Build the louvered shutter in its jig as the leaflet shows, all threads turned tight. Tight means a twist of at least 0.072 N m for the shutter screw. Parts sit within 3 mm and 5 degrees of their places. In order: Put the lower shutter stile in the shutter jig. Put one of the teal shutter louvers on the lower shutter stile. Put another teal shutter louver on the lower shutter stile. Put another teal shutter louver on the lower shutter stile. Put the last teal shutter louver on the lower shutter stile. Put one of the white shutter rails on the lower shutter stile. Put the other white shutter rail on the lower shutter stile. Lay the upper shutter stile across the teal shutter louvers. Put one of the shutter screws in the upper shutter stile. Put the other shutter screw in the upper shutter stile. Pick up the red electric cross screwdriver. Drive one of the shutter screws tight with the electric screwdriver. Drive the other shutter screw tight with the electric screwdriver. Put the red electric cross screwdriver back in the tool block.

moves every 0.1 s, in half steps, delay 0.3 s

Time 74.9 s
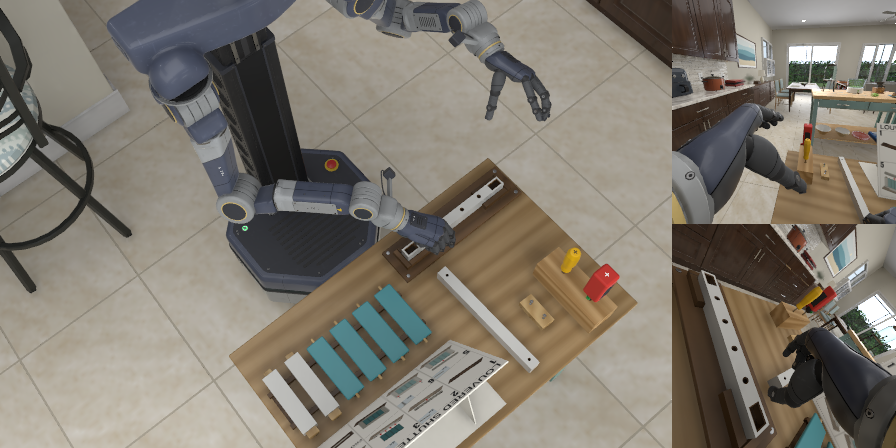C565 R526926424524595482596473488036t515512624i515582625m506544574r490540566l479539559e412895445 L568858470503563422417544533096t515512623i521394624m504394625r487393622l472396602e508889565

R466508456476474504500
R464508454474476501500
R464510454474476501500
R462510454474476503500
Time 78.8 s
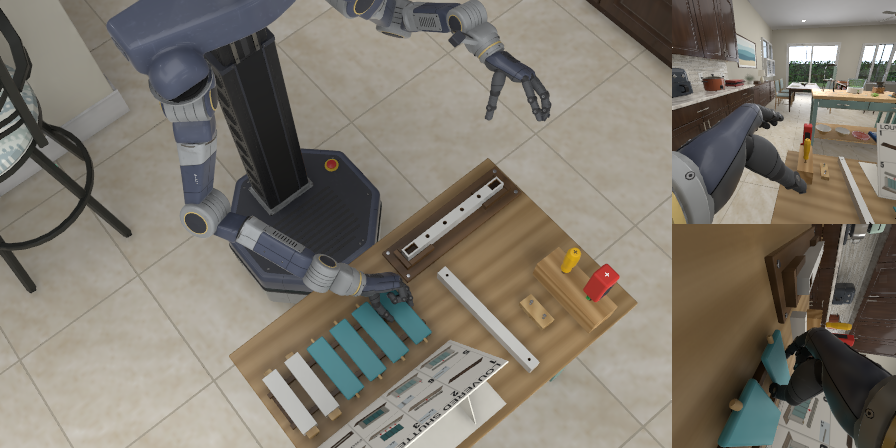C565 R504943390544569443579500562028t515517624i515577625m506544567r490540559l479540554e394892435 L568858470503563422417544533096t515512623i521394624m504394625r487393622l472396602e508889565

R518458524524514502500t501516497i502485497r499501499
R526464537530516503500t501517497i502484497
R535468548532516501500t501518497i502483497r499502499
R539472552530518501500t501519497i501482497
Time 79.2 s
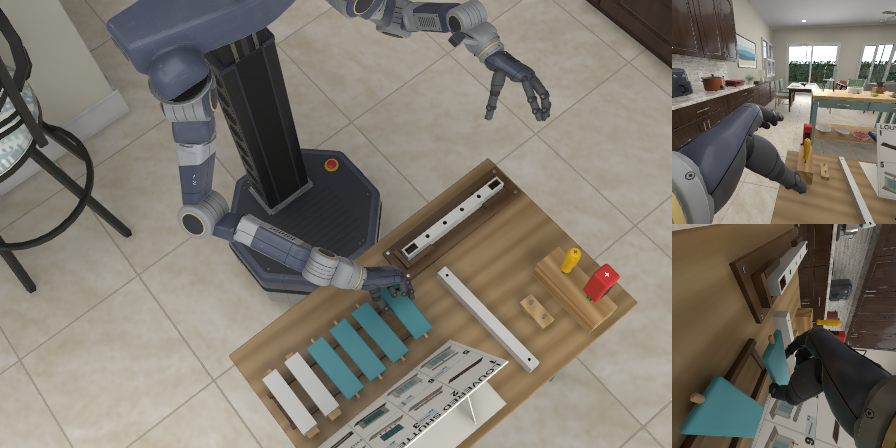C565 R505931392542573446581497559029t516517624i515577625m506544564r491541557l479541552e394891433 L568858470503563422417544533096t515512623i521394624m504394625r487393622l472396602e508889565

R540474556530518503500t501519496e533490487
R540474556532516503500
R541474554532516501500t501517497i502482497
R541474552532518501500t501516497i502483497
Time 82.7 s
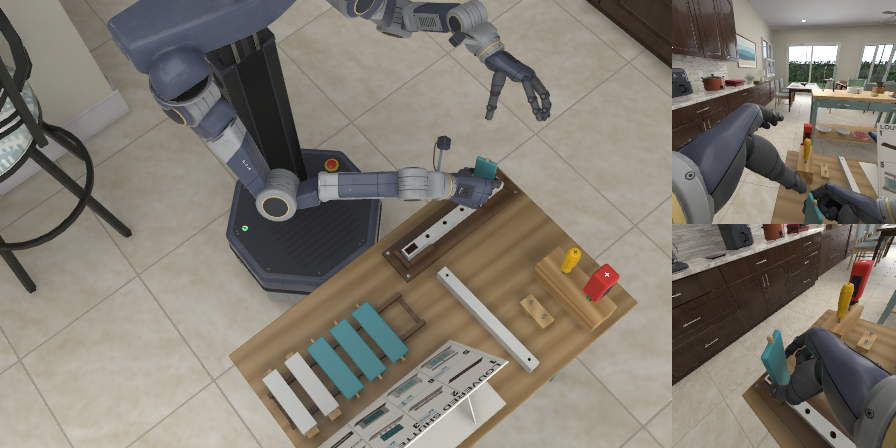C565 R555907460531572562589500455029t515517625i515577625m506545563r490543556l478541551e438882440 L568858470503563422417544533096t515512623i521394624m504394625r487393622l472396602e508889565

R494516501
R496514502
R498512502
R498512500
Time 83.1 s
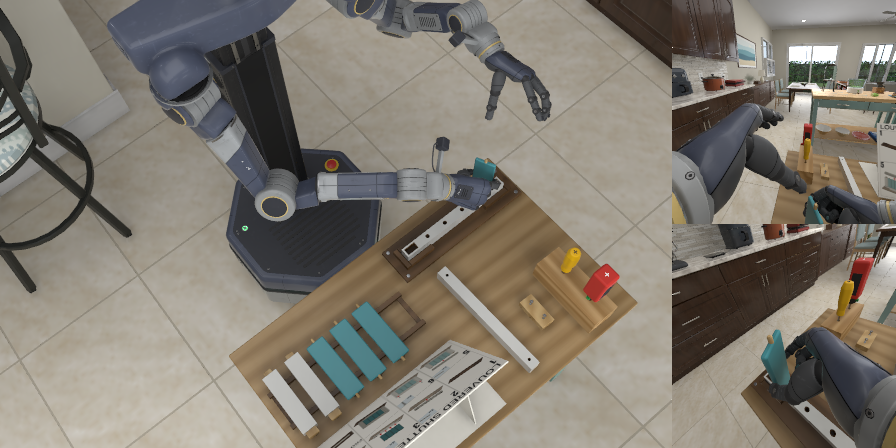C565 R555909460531572561589500455029t515517625i515577625m506545563r490543556l478541551e437883440 L568858470503563422417544533096t515512623i521394624m504394625r487393622l472396602e508889565

R498512500
R496512500
hold
hold
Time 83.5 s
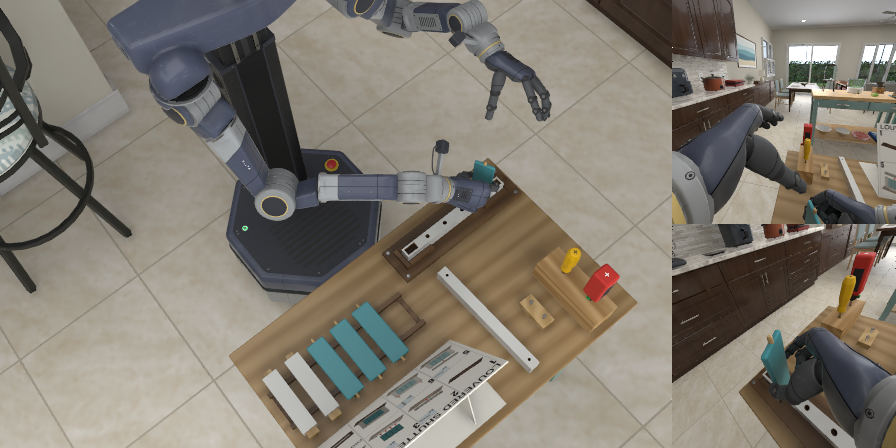C565 R555912460531573561589500455029t515517625i515577625m506545563r490543556l478541551e437884441 L568858470503563422417544533096t515512623i521394624m504394625r487393622l472396602e508889565

Rt500510499i501490499
R498500502t500503500i500497500
Rt500499500i500501500
Rt500498500i500502500
Rt500497500i500503500
Rt500496500i500504500
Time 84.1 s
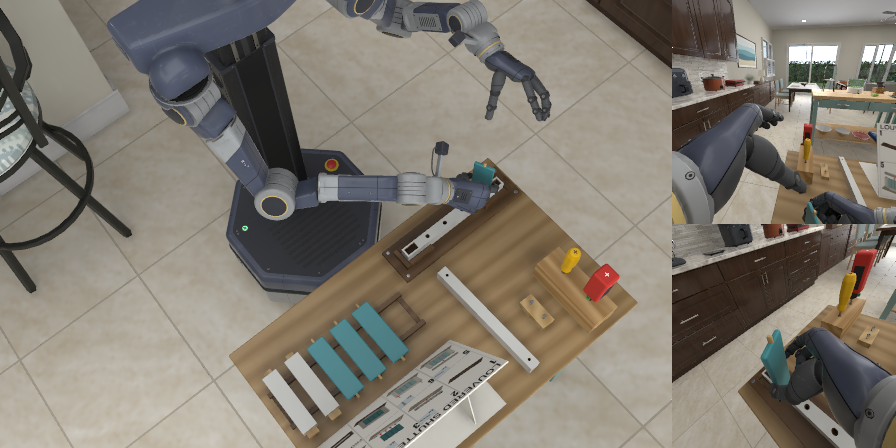C565 R555913460531572561589500455030t515516625i515578626m506545563r490543556l478541551e436884441 L568858470503563422417544533096t515512623i521394624m504394625r487393622l472396602e508889565

Rt500494500i500505500m500499505r500498504l500499502
Ri500503500m500498507r500499504l500498505
Rt500498500m500498508r500498507l500499504
Rm500500506r500500504
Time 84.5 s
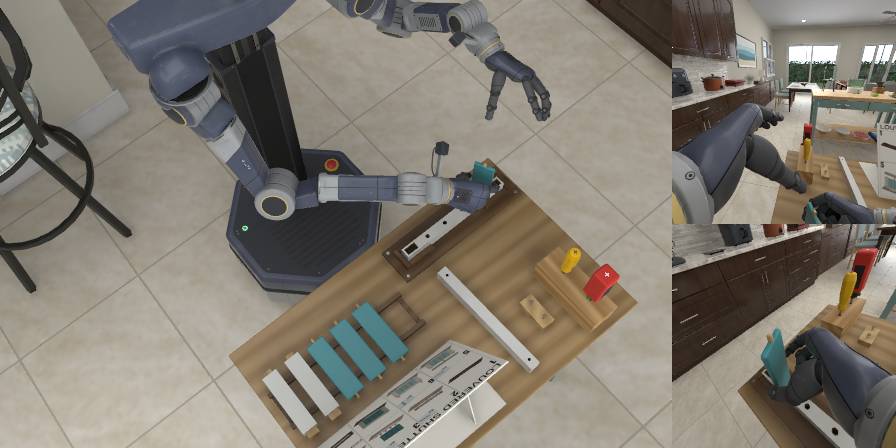C565 R555914460531573561589500455036t515513625i515582626m506545563r490543556l478541551e436884441 L568858470503563422417544533096t515512623i521394624m504394625r487393622l472396602e508889565

Rm500501504r500500503l501500502
Rr500500502
Rr500500502
Rm500500501r500500502l500500502
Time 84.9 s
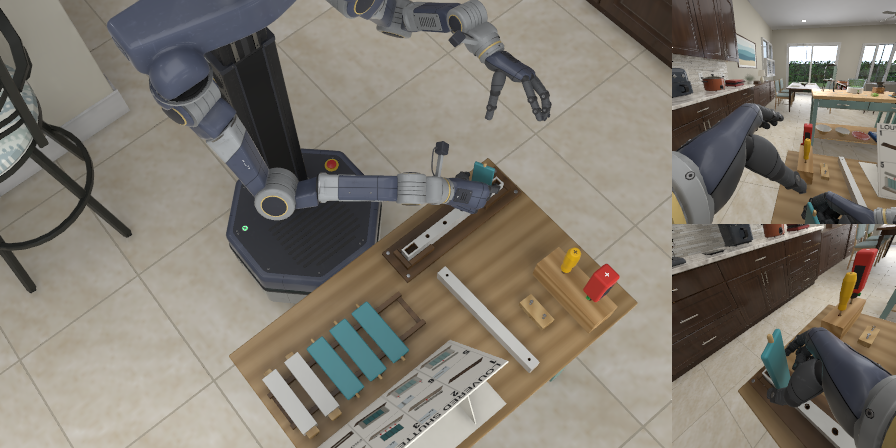C565 R555914460531572561589500455039t515510625i515584625m506543572r490541563l478540556e436884441 L568858470503563422417544533096t515512623i521394624m504394625r487393622l472396602e508889565

hold
R496496498t499502500i500498500r500499502l500499502
R490482483t500505500i501494500m500500499r500499500
R481470470498498500500t500501500i501499500m501500500r500499501
R477472468490494499500t501506499i501493499m500500499r500500499l501500499
R479480472480490498500t500499500i500502500m500500501r500500501l501500500
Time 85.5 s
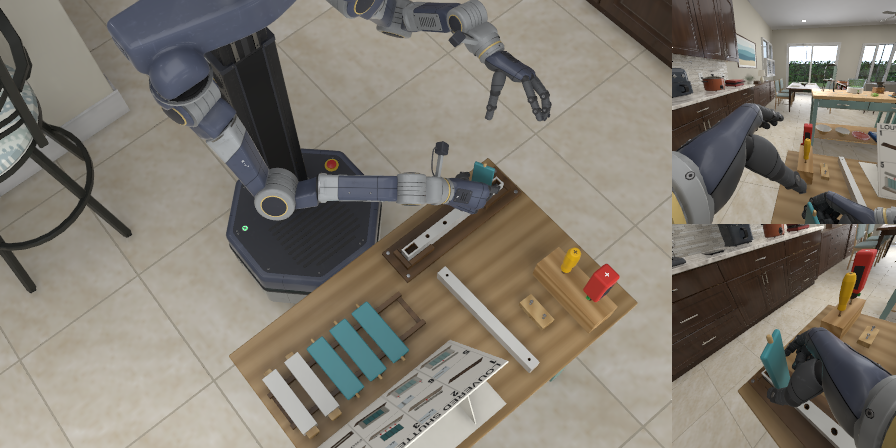C565 R554913459531573561589500455038t515510625i515583626m506544574r490540566l478539559e436884441 L568858470503563422417544533096t515512623i521394624m504394625r487393622l472396602e508889565

R477490473474486497500
R473498473470482497500
R467506468468482497500
R463510464468484497500
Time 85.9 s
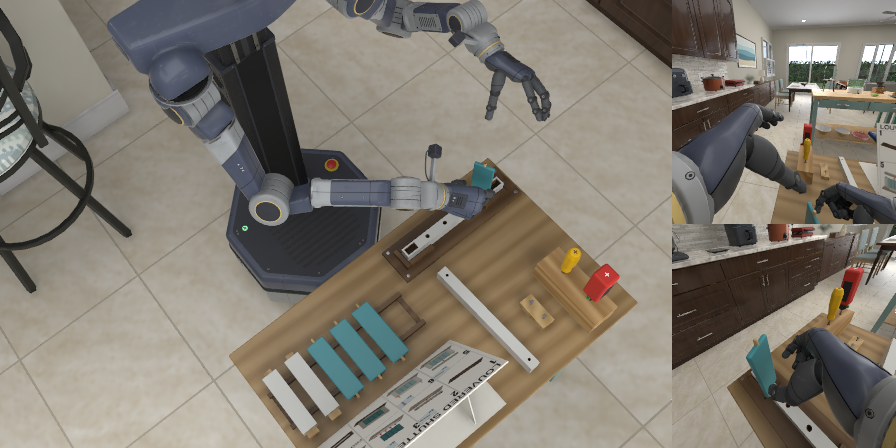C565 R550908452529578555592494460033t515514624i516579625m506544574r490540566l479539559e434884438 L568858470503563422417544533096t515512623i521394624m504394625r487393622l472396602e508889565

R460512462470484497500r500500499
R458514460470484497500e470504483
R458516458470484497500
R456518457470482497500
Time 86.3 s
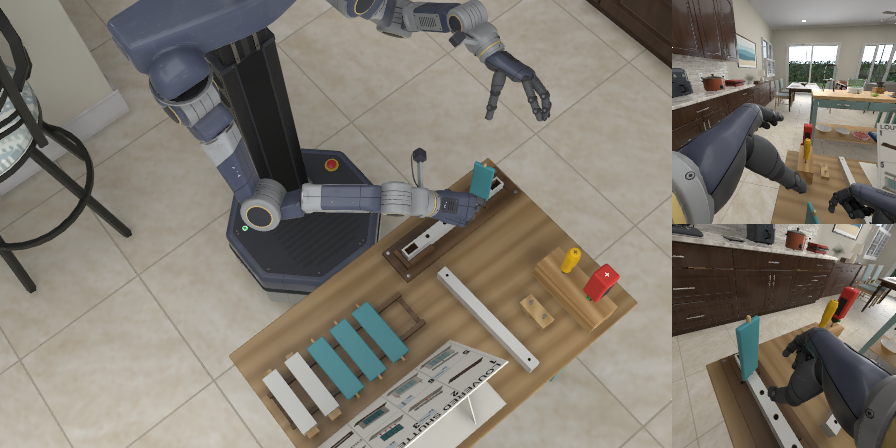C565 R543910444525589538595484475036t515512625i515582626m506544575r490540567l479539560e429885435 L568858470503563422417544533096t515512623i521394624m504394625r487393622l472396602e508889565

R456516457468482497500
R456516455468484497500
R454518455470484499500
R454516455470484499500
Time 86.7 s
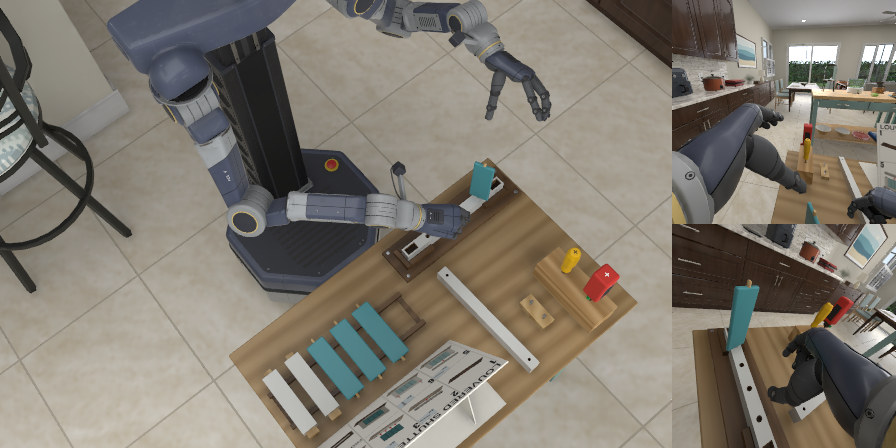C565 R534914434524595520597478492036t515512625i515582626m506544575r490540566l479539560e422887432 L568858470503563422417544533096t515512623i521394624m504394625r487393622l472396602e507889565

R453516453470482497500
R453516451468482497500
R453516451468484497500
R451516451470484497500
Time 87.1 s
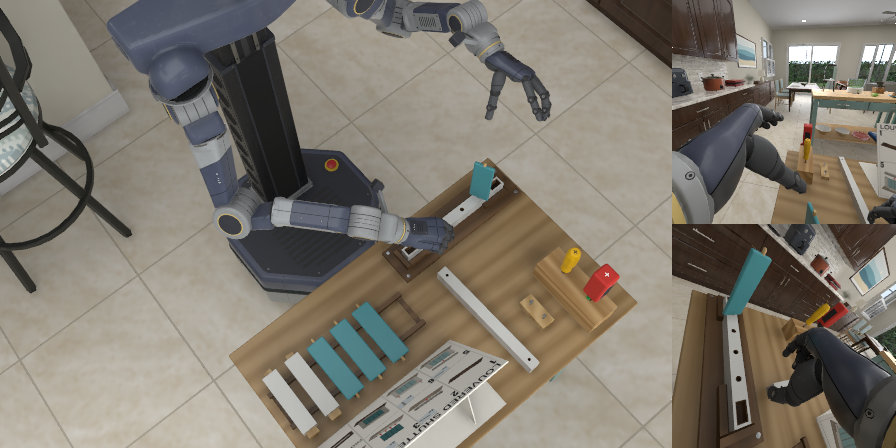C565 R525918423524597500597476510036t515512625i515582626m506544575r490540566l479539560e414889432 L568858470503563422417544533096t515512623i521394624m504394625r487393622l472396602e507889565

R451516449470482499500e462504502
R449516447468482499500e464502502
R447518444468484497500e463504506
R446518442470484497500e465506508
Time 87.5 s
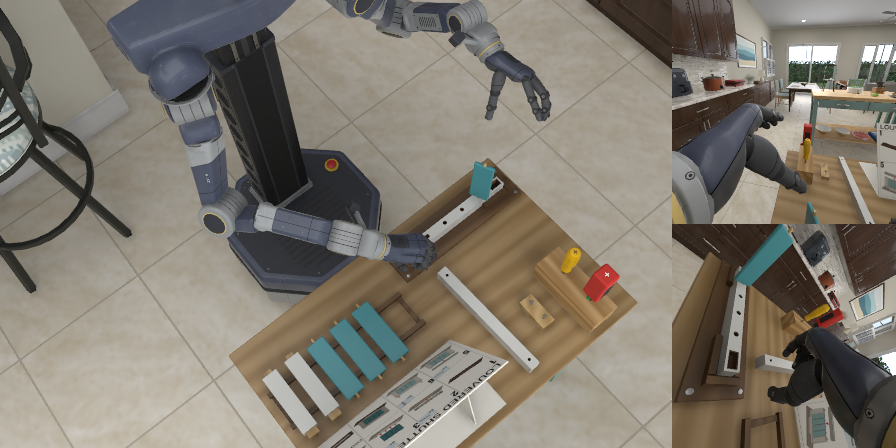C565 R514922411528594481593478527036t515512625i515582626m506544575r490540566l479539560e405892434 L568858470503563422417544533096t515512623i521394624m504394625r487393622l472396602e507889565

R444518440470482499500
R444518440470482499500
R444520440468484497500
R446522442468484497500
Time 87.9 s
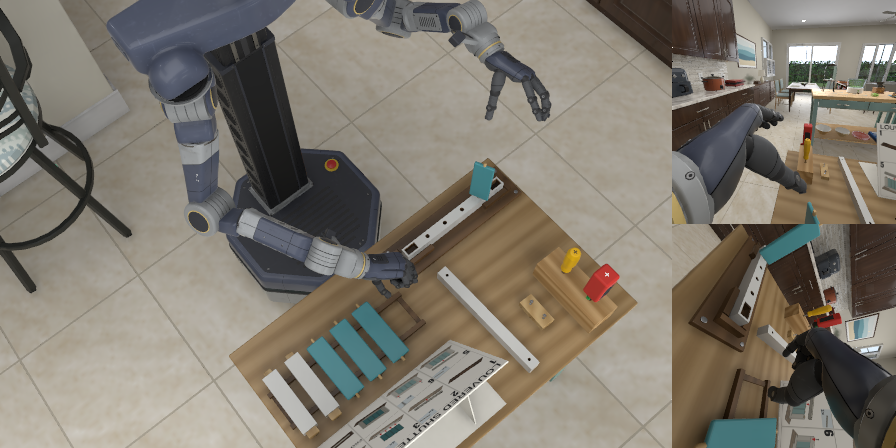C565 R503926397534587463588484544036t515512625i515582626m506544575r490540566l479539560e397893436 L568858470503563422417544533096t515512623i521394624m504394625r487393622l472396602e507889565

R457526453470484497500
R471526469474484499500
R486516484484490500500
R494506495
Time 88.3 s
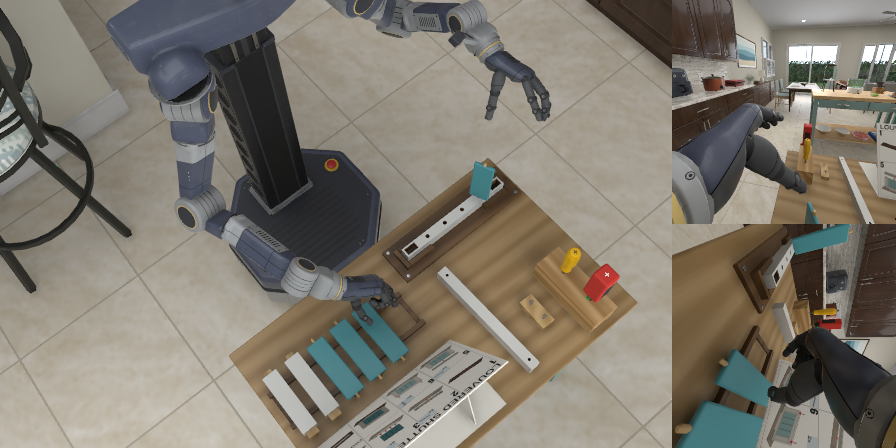C565 R492930384541575449582494557036t515512625i515582626m506544575r490540566l479539560e391894439 L568858470503563422417544533096t515512623i521394624m504394625r487393622l472396602e508889565

R498500500498500500500
hold
hold
hold
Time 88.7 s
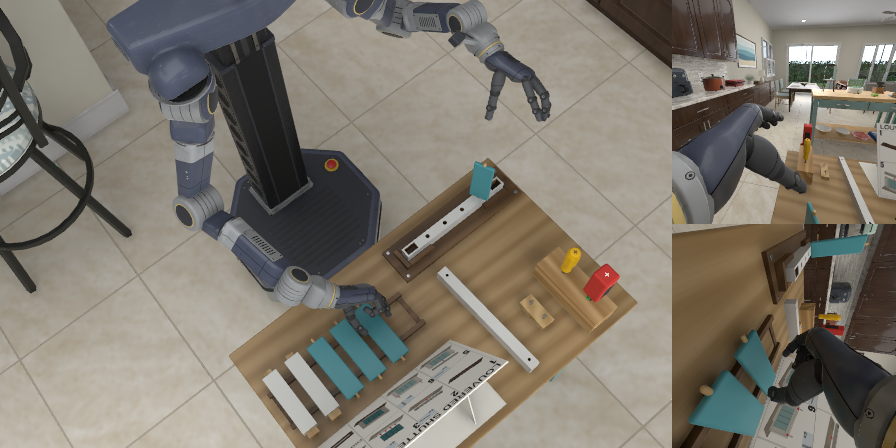C565 R490933381545570444578500562036t515512625i515582626m506544575r490540566l479539560e389894440 L568858470503563422417544533096t515512623i521394624m504394625r487393622l472396602e508889565

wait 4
R500514500
R502528496
R502532496
R500528498
R500526502
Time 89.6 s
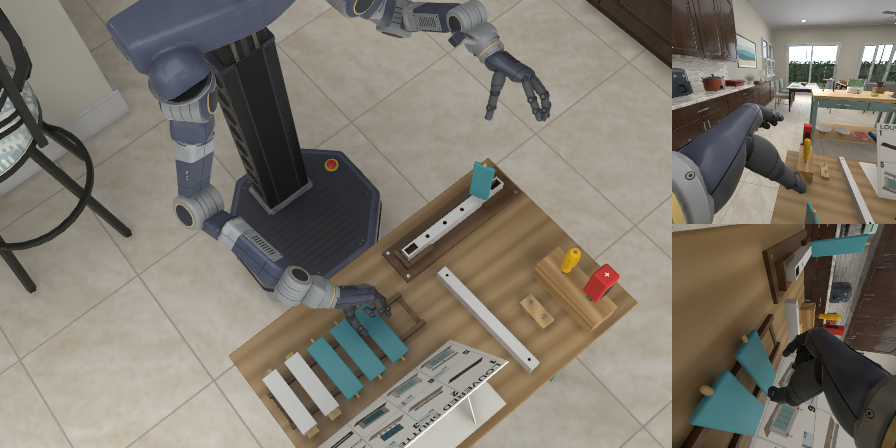C565 R490934380545570444578500562036t515512625i515582626m506544575r490540566l479539560e389894440 L568858470503563422417544533096t515512623i521394624m504394625r487393622l472396602e508889565

R498522502
R498512502
hold
hold
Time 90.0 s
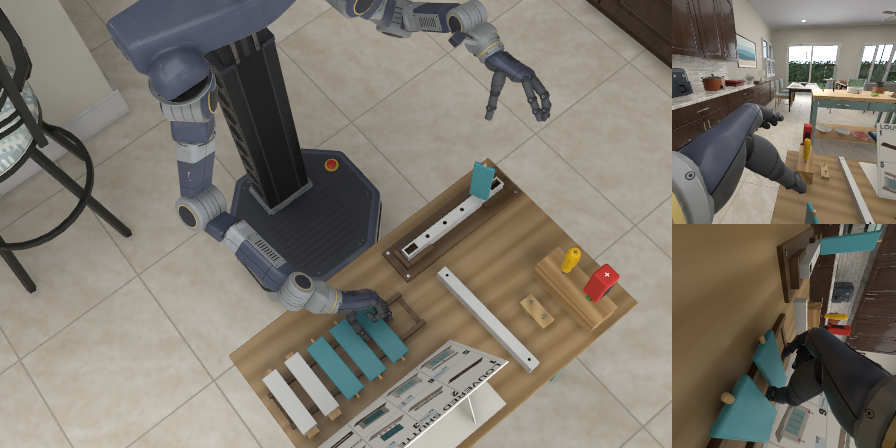C565 R490941380545570444578500562036t515512625i515582626m506544575r490540566l479539560e391894440 L568858470503563422417544533096t515512623i521394624m504394625r487393622l472396602e508889565

hold
Rt500504500i500495500
hold
Rt500504500i500495500
Rt500504500i500497500
Rt500506499i500493499m500500499
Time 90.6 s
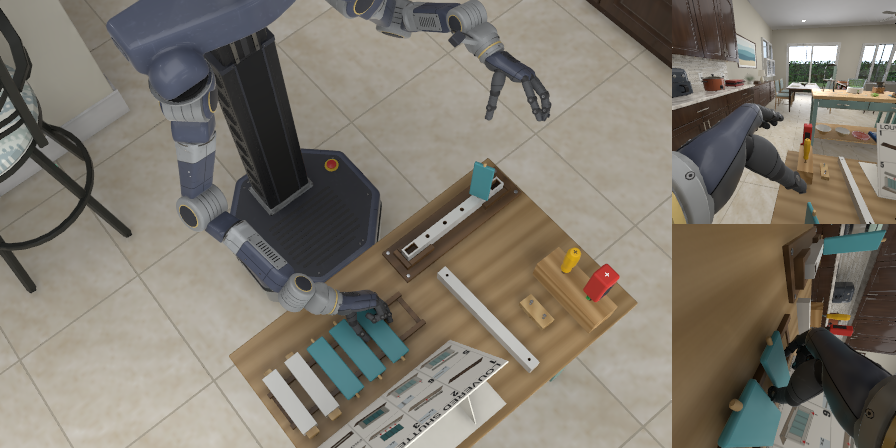C565 R490943380545570444578500562035t515512625i515581626m506544575r490540566l479539560e391894440 L568858470503563422417544533096t515512623i521394624m504394625r487393622l472396602e508889565

Rt501520496i502480496m500500497r500500498l500501498
Rt502531492i504469491r500500497l501500497
Rm500500497r500500497l501500497
Rt502527493i503472492m500500497r500500497l501500497
Rt502524495i502475494m500500497r500500497
Rt501520496i501479495m500500497r500500497l500500498
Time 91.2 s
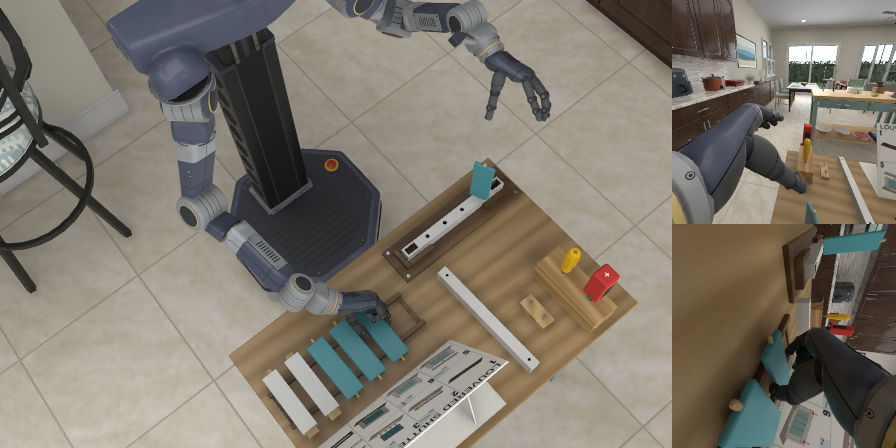C565 R490943380545570444578500562028t515517624i516576625m506544572r490540564l479539558e391894440 L568858470503563422417544533096t515512623i521394624m504394625r487393622l472396602e508889565

Rt501517497i501482497m500500497r500500497l500500498
Rt501513498i501485498m500500497l500500498
R498484500t501510499i501489499m500500497r500501497l500501498
R498456500t501508499i501490499m500500497
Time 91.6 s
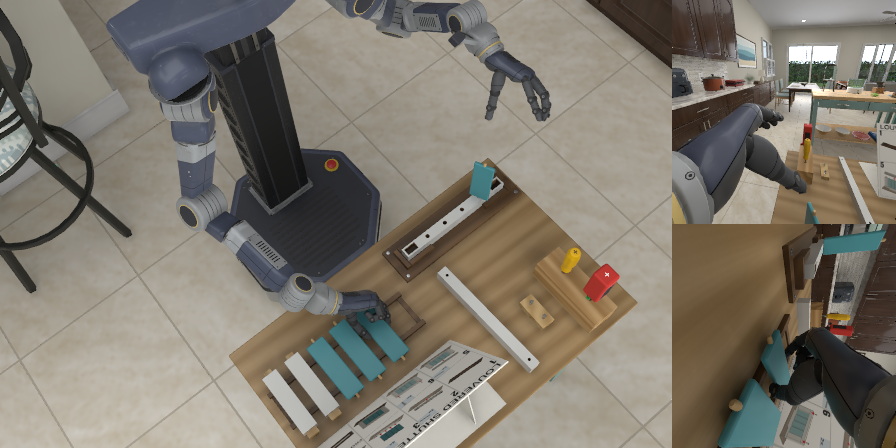C565 R490943380545570444578500562028t515517624i515576625m506544568r490540560l479539554e391894440 L568858470503563422417544533096t515512623i521394624m504394625r487393622l472396602e508889565

R500442504504502500500i500491499l500501499e489492487
R503444506512506503500t500508499m500501499r500502499l500501499
R512454517522510504500
R525464531530514505500t500509499i501490499l500501500
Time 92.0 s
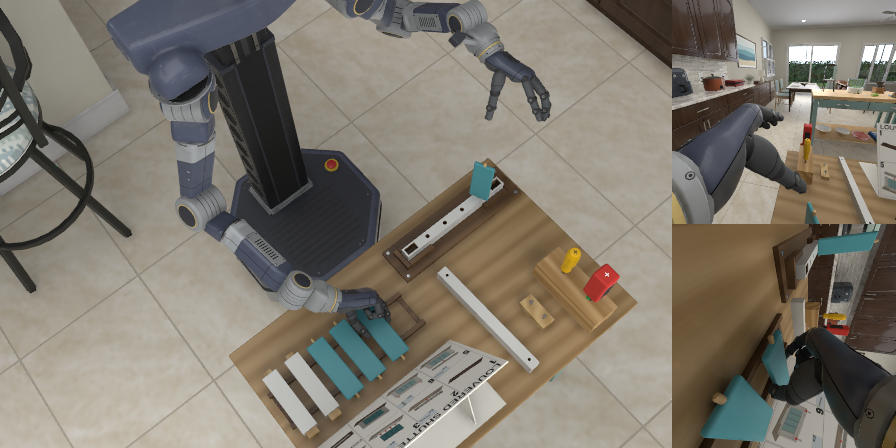C565 R490937380545570444578500562029t516516625i515576626m506544564r490541557l479540552e391894440 L568858470503563422417544533096t515512623i521394624m504394625r487393622l472396602e508889565

R536472544532516505500m500500499l500501500
R541472550534516505500
R543474555534516505500
R544474557534514505500t499508499i501492499
